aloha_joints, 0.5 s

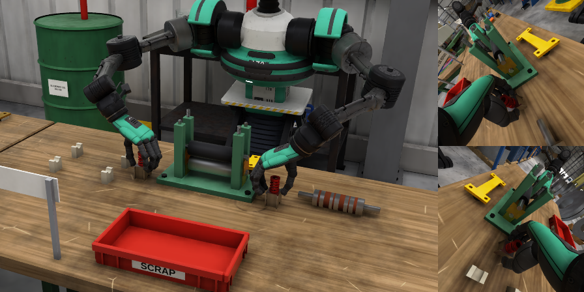R joints 83 41 -76 66 113 -75 -72, 579 -180 40, 0 1 -100, -1 100 1, 40, tips 15 20 124, 21 74 125, 4 75 125, -12 77 122, -28 78 109. L joints 82 39 -74 64 112 -77 -71, 580 180 41, -2 1 -100, 1 100 1, 35, tips 15 -24 123, 21 -72 125, 4 -75 125, -12 -76 122, -27 -79 109. Torso joints 235. Base. Camera 1677 408 637, -87 -30 -40, -34 94 3
[1.433, 0.687, -1.295, 1.117, 1.946, -1.351, -1.245, 0.36, 0.015, -0.024, 0.123, 0.021, -0.072, 0.125, 0.004, -0.075, 0.125, -0.012, -0.076, 0.122, -0.027, -0.079, 0.109, 1.442, 0.711, -1.326, 1.144, 1.975, -1.318, -1.259, 0.41, 0.015, 0.020, 0.124, 0.021, 0.074, 0.125, 0.004, 0.075, 0.125, -0.012, 0.077, 0.122, -0.028, 0.078, 0.109, 0.235, 0.000, 0.000, 0.000]

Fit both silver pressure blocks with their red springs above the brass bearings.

[1.424, 0.684, -1.295, 1.112, 1.943, -1.343, -1.253, 0.44, 0.015, -0.019, 0.124, 0.021, -0.074, 0.125, 0.004, -0.075, 0.125, -0.012, -0.075, 0.122, -0.027, -0.077, 0.109, 1.432, 0.706, -1.325, 1.137, 1.972, -1.309, -1.267, 0.43, 0.015, 0.019, 0.124, 0.021, 0.075, 0.125, 0.004, 0.074, 0.125, -0.012, 0.075, 0.122, -0.028, 0.077, 0.109, 0.235, 0.000, 0.000, 0.000]
